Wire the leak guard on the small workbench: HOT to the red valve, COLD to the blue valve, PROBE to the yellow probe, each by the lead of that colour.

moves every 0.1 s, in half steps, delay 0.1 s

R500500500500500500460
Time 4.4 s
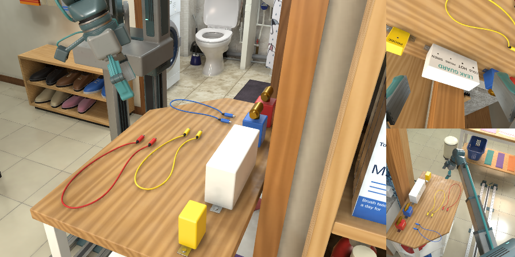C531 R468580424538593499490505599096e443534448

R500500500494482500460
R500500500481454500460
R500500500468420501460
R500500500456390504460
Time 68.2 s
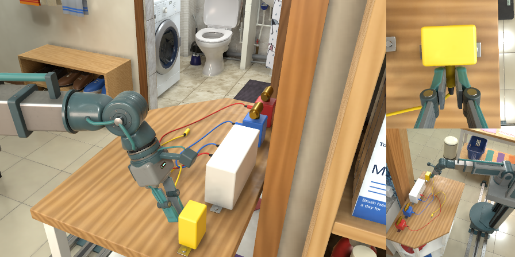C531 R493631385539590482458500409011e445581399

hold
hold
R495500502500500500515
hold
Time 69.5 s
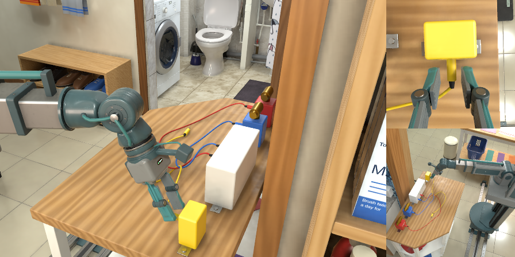C531 R491628386540590481458500409026e443579400

R493464595500462500500
R499474597500454500500
R502482594500452500500
R505488593500450500500
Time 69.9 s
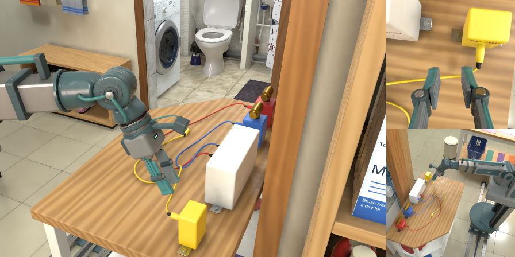C531 R489622399543590488474500403026e440573408

R505492593502450501500
R507494594502448501500
R506494594502448501500
R506496594500450500500
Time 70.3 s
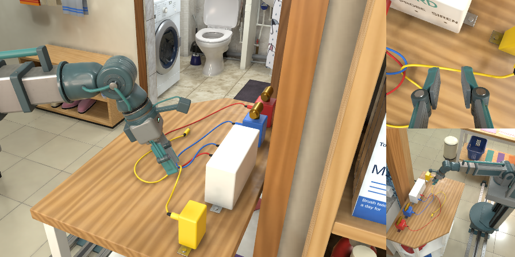C531 R490620414544590500501500400026e439572414

R506496594500450500500
R507498592500450500500
R507500592502450501500
R507500592502450501500
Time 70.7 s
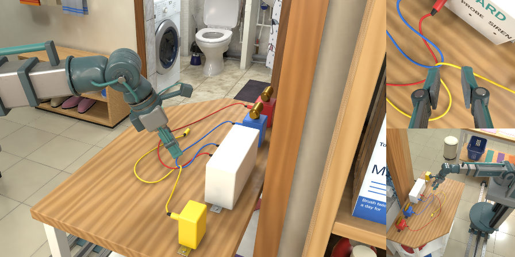C531 R491619429542590512528499404026e441571421

R508502594500450500500
R509504593500448500500
R507506592499448502500
R507508592501450503500
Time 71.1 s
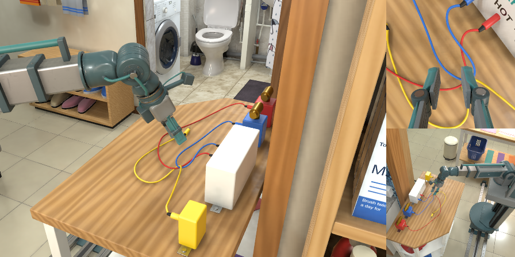C531 R492619443538590523553499415026e446571428

R507508592502450501500
R507512592500450500500
R508516590500450500500
R510520591500450500500
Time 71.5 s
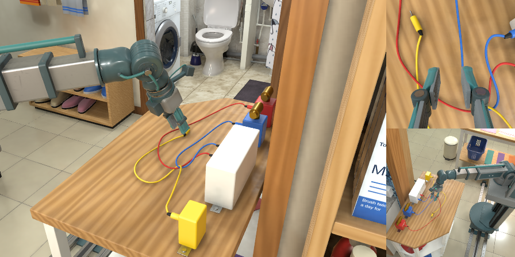C531 R493621458529590532574500433026e451572435

R510530591500452500500
R510538589502454501500
R509548576500466500500
R507548556502478501500
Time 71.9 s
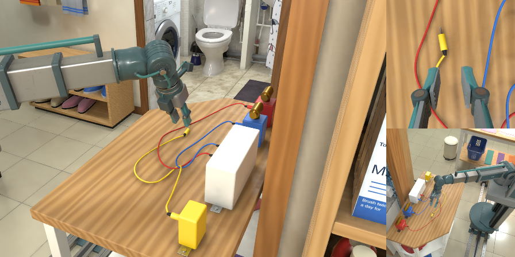C531 R494625472520590538589500455026e458576444

R506536532
hold
R501506504500498500500
hold
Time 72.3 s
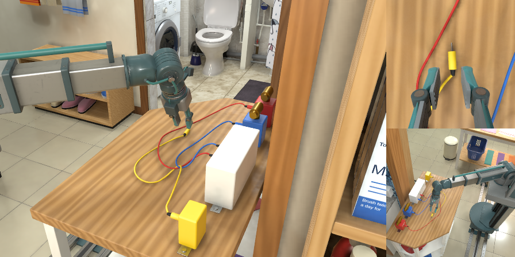C531 R495631479516590541593500463026e462581450

hold
hold
R504512506
R509526510
R514540516
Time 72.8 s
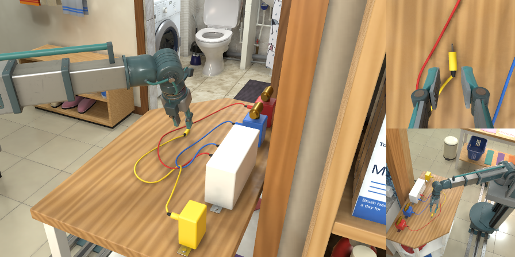C531 R496633480516590541593500464026e462582450

R513544517
R509540516
R506530513
R504520508
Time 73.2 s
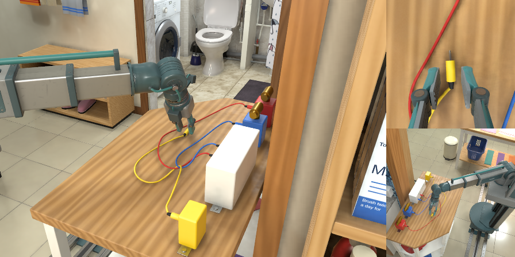C531 R497638482516590541593500464026e464586452

hold
hold
R500500500500500500474
hold
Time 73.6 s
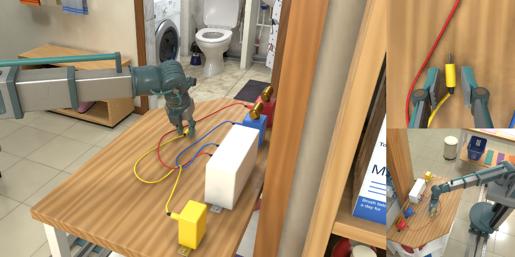C531 R498640483516590541593500464026e464588453

hold
hold
hold
hold
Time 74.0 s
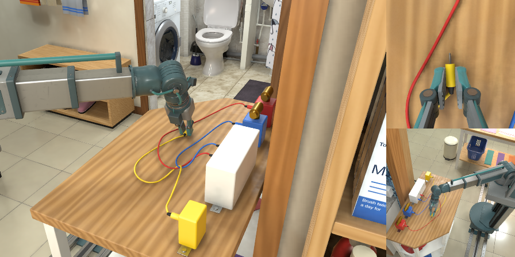C531 R498640483516590541593500464011e464588453

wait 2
R501476496500504500500
R502452488500510500500
R502438477500524500500
R501438468500536500500
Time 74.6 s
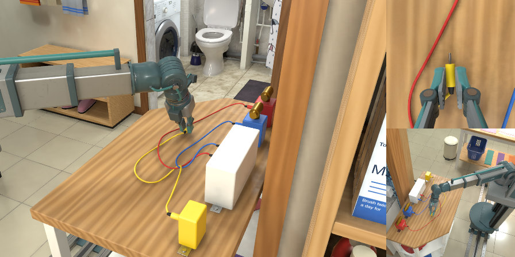C531 R498636482517590540592500461011e464586453

R502448460500546500500
R502456454500550500500
R501464449500552500500
R500470447500552500500
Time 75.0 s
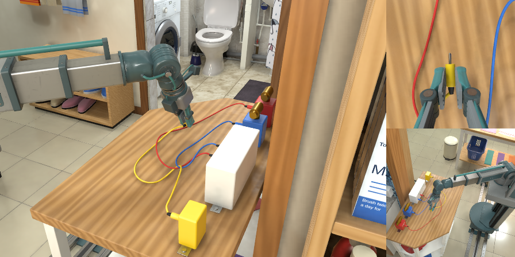C531 R498628476525590535580500441011e460579450

R499478444500552500500
R498482442498552499500
R498486440498554499500
R498490440498554499500
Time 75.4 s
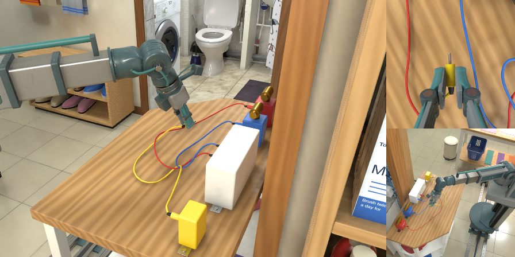C531 R498624467534590526561500420011e455575446

R496492439500554500500
R497494437500552500500
R497496437500552500500
R499500438500552500500
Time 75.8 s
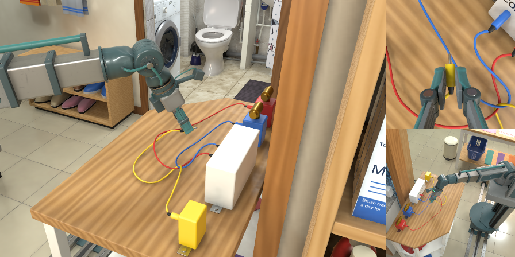C531 R498623457540590515535500406011e451574443

R501502439500552500500
R501504439500552500500
R501506439498552499500
R503508439498552499500
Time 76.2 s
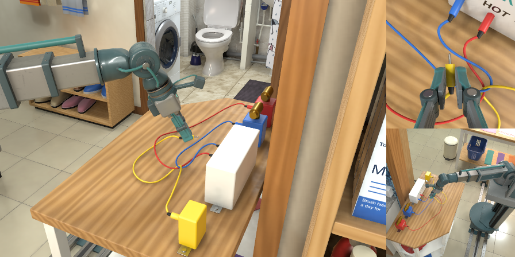C531 R498623448543590504508501400011e449574441

R507512441500552500500
R511518440500552500500
R517524442500554500500
R524530445500550500500
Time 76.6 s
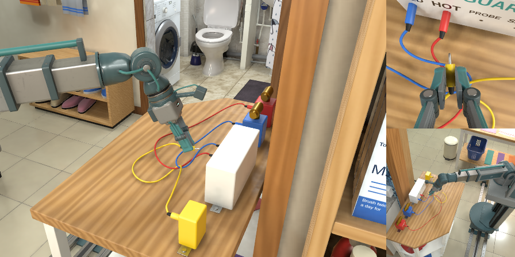C531 R499625438542590492479501402011e450575438

R532530452500540500500
R538528460500526500500
R530518475
R519510488500506500500
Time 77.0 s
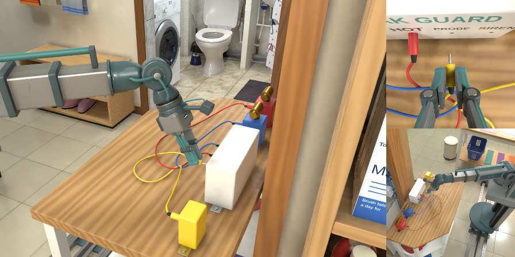C531 R504630431539590483459500409011e456579437

hold
hold
R500500500
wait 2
R503500497
R508500495499500502500
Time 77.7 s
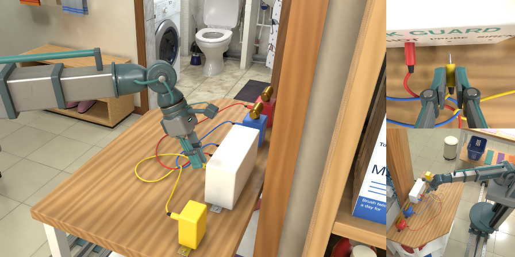C531 R505631430539590482458500409011e458580436

R513500494
R513500492
R513500492
R513500492
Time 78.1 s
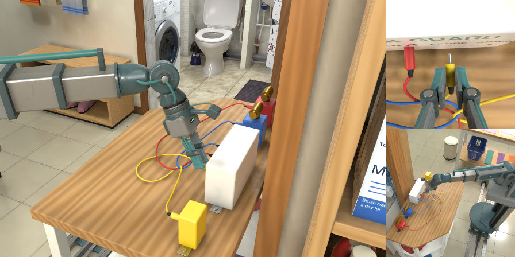C531 R507631429538591482458500409011e460580435

R515500493
R515500495
R515500493
R515500493
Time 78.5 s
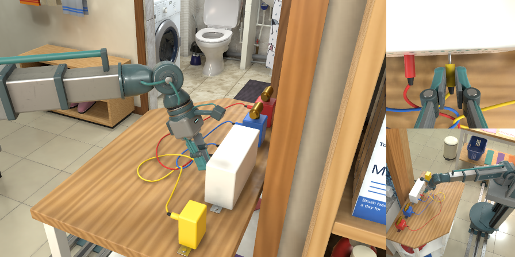C531 R509631428538591482458500409011e462580434

R516500491
R518500492
R518500492
R520500490
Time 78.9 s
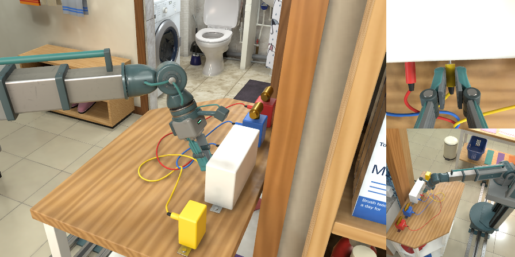C531 R511631427538591482458500409011e464580434

R520500490
hold
R510500495
R503500497
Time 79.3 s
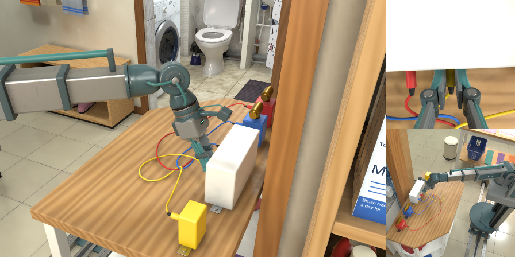C531 R512631427537591483458500409011e466580433

R498500499
R495500502
R493500502
hold
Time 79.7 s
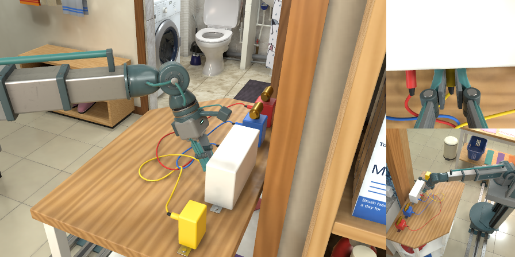C531 R512631427538591482458500409011e465580433

hold
R500500500500500500500
hold
hold
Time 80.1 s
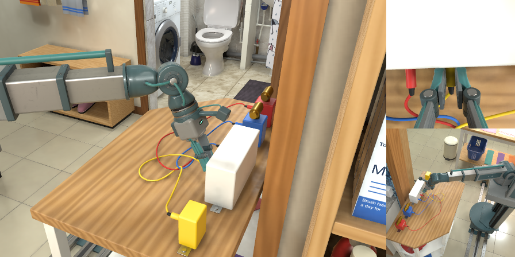C531 R512631427539590482458500409011e464580434

hold
R500500500500500500515
hold
hold
hold
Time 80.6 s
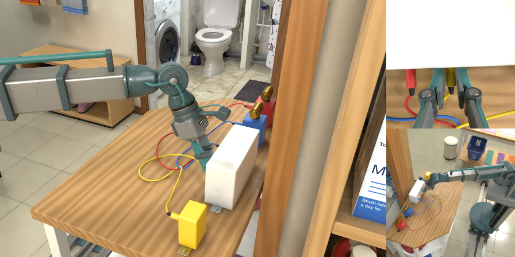C531 R512631427539590482458500409019e465580434

hold
hold
R497496501
R487482506499500502500
R475464510499500502540
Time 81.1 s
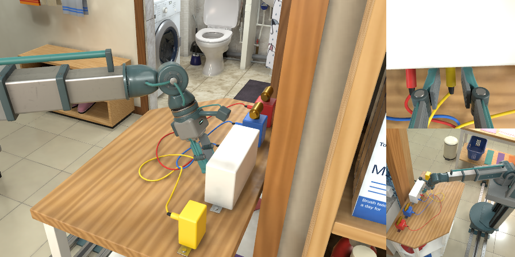C531 R512630427539590482458500409026e465580434

R457444519499500502540
R442430526500500500540
R426422533500500500540
R418422538500500500540
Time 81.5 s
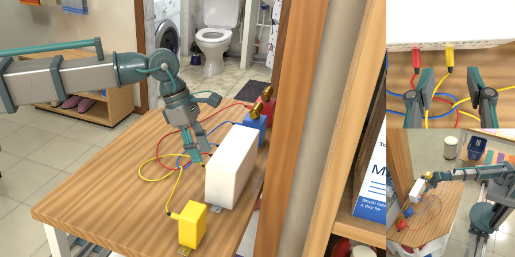C531 R505622430538591482458500409047e460574436

R413426541500500500540
R413434541500500500529
R421444537
R436456530
